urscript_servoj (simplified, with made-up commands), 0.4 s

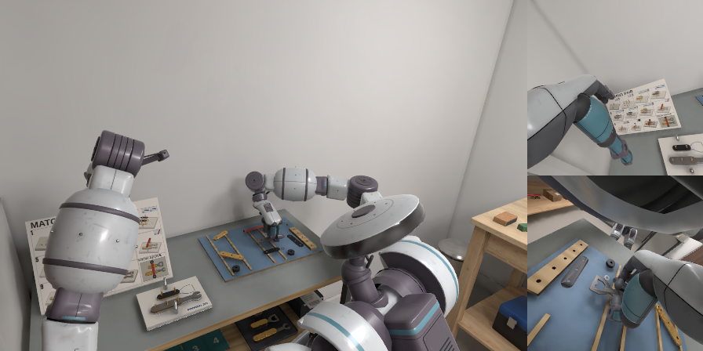R joints 133 44 -95 85 129 -109 -117, 701 -243 37, -3 1 -100, -96 28 3, 7, tips 24 37 133, 26 76 135, 9 54 82. L joints 145 68 -54 106 82 -97 38, 659 397 449, 24 -8 -97, -97 -4 -24, 119, tips 22 14 152, 30 -130 154, 6 -130 154. Torso joints 269. Base. Camera -164 690 884, 64 -65 -40, -70 -71 3
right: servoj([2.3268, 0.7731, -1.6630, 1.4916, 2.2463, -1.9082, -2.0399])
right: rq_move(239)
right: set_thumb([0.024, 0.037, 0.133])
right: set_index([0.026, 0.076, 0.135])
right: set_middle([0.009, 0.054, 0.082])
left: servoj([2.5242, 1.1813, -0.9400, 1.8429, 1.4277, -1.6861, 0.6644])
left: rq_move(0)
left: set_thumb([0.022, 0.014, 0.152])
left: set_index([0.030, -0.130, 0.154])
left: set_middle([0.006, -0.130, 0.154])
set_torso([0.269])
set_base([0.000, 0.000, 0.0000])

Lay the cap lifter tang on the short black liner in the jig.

right: servoj([2.3298, 0.7711, -1.6592, 1.4885, 2.2503, -1.9167, -2.0362])
right: rq_move(255)
right: set_thumb([0.025, 0.050, 0.127])
right: set_index([0.028, 0.062, 0.129])
right: set_middle([0.009, 0.055, 0.080])
left: servoj([2.5211, 1.1837, -0.9408, 1.8456, 1.4277, -1.6832, 0.6652])
set_torso([0.270])
set_base([0.000, 0.000, 0.0001])
